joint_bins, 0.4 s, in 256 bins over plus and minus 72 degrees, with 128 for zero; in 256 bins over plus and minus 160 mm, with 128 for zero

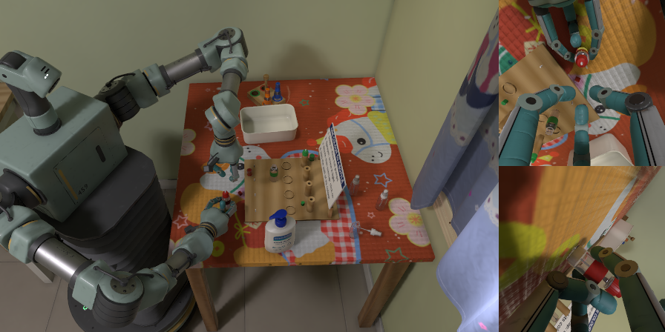R joints 84 7 -121 95 -147 -10 -134, 386 211 23, -16 89 -43, -10 41 90, 29, tips 0 29 103, 21 9 153, -16 4 151. L joints 112 56 -107 128 -111 101 -114, 383 252 142, 0 0 -100, -89 -45 0, 20, tips 0 19 146, 15 -9 146, -15 -9 146. Torso joints 253. Base. Camera 828 -375 1102, -32 55 -77, 88 48 -3

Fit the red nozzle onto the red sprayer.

128 128 128 128 128 128 128 26 128 128 128 128 128 128 128 128 128 135 138 124 122 127 136 108 48 128 128 128 128 128 128 128 128 128 128 128 128 128
